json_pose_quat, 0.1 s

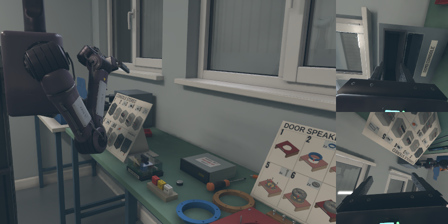R 379 147 399, 69 60 -40, -72 61 -34, 110. L 504 696 186, 99 14 0, 0 1 -100, 45. Base. Camera 17 -1122 498, 44 88 -20, 90 -44 2
{"right": {"position": [0.379, 0.147, 0.399], "rotation": [0.542, -0.435, 0.714, 0.090], "gripper": 0.110}, "left": {"position": [0.504, 0.696, 0.186], "rotation": [0.534, -0.532, 0.466, -0.462], "gripper": 0.045}, "base": [0.000, 0.000, 0.000]}

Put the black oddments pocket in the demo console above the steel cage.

{"left": {"position": [0.505, 0.697, 0.187], "rotation": [0.535, -0.533, 0.466, -0.462], "gripper": 0.046}}
